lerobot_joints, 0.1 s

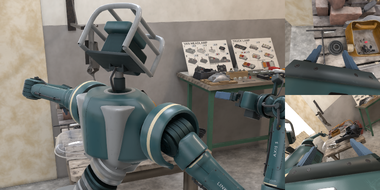R joints 15 49 39 127 -47 84 2, 296 -250 412, 25 96 -13, 88 -28 -38, 110. L joints 75 113 -94 83 -100 37 28, 266 791 128, 41 48 -78, 76 -65 -1, 68. Torso joints 223. Base. Camera -555 -800 694, 63 74 -26, 76 -65 -2
{"right_j1.pos": 15.5, "right_j2.pos": 49.3, "right_j3.pos": 39.1, "right_j4.pos": 127.3, "right_j5.pos": -47.2, "right_j6.pos": 83.7, "right_j7.pos": 2.4, "right_grip.pos": 100, "left_j1.pos": 75.4, "left_j2.pos": 113.4, "left_j3.pos": -94.3, "left_j4.pos": 82.8, "left_j5.pos": -100.3, "left_j6.pos": 37.1, "left_j7.pos": 28.1, "left_grip.pos": 62, "t1.pos": 223.5, "forward.pos": 0.0, "left.pos": 0.0, "turn_left.pos": 0.0}

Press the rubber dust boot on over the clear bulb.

{"right_j1.pos": 15.7, "right_j2.pos": 49.6, "right_j3.pos": 38.9, "right_j4.pos": 127.3, "right_j5.pos": -47.1, "right_j6.pos": 83.6, "right_j7.pos": 2.6, "right_grip.pos": 100, "left_j1.pos": 77.0, "left_j2.pos": 114.8, "left_j3.pos": -97.7, "left_j4.pos": 84.2, "left_j5.pos": -96.7, "left_j6.pos": 30.4, "left_j7.pos": 20.0, "left_grip.pos": 89, "t1.pos": 222.2, "forward.pos": -0.1, "left.pos": -0.2, "turn_left.pos": 0.0}
